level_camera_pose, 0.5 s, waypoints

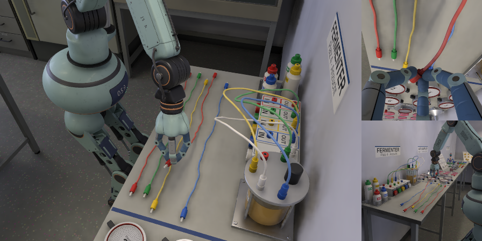R -26 640 515, 0 95 -31, 85 -17 -50, 6, tips 0 -17 145, 7 6 143, -4 6 144. Base. Camera 756, -1 69 72, 100 1 0
R493660379500595469585483450006t500500500i500500500m500500500 B500500500

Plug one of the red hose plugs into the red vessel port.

R503642385527586456552449431007t500519490i481487485m519486484
